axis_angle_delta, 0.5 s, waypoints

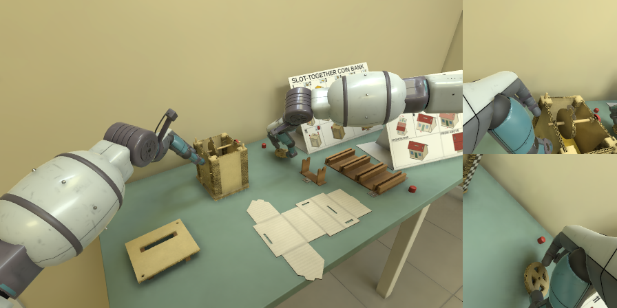R 916 -201 32, 1 -28 -96, 100 6 -1, 31, tips 24 23 138, 24 94 139, 8 54 87. L 868 141 134, 9 -70 -71, -99 -13 0, 29, tips 21 -24 153, 22 -92 155, 9 -54 93. Base. Camera 209 265 517, 81 -30 -51, -37 -93 -6

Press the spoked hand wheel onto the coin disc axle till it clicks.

right position: -0.5 4.4 2.7; rotation: 0.99 0.09 0.05 22.1; gripper: 1.6; thumb: 0.1 0.8 -0.2; index: 0.1 -0.8 -0.2; middle: 0.0 0.0 -0.3
left position: 0.0 0.0 0.0; gripper: 2.9; thumb: 0.0 0.0 0.0; index: -0.1 0.1 0.0; middle: 0.0 0.0 -0.1
base: 0.0 0.0 0.0
